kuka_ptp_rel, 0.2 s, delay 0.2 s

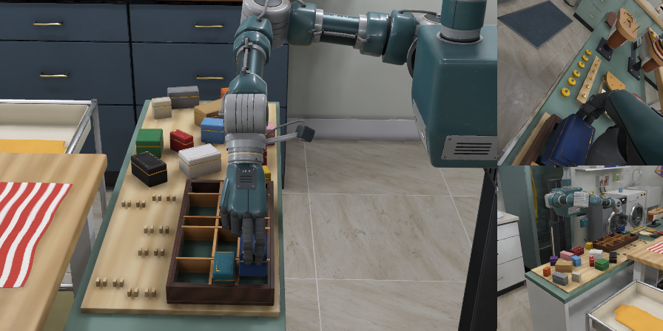R joints 98 6 -103 96 99 -41 -3, 416 233 908, 0 0 -100, 0 100 0, 62, tips 15 9 124, 23 86 125, 6 86 125, -10 42 56, -22 41 51. Torso joints 630. Base. Camera 411 1326 1647, 1 -88 -47, -100 -2 1

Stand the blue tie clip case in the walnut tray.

PTP_REL {A1 -0.80, A2 -0.23, A3 -0.58, A4 -0.18, A5 -0.96, A6 0.62, A7 0.24}
GRIP(47.6)
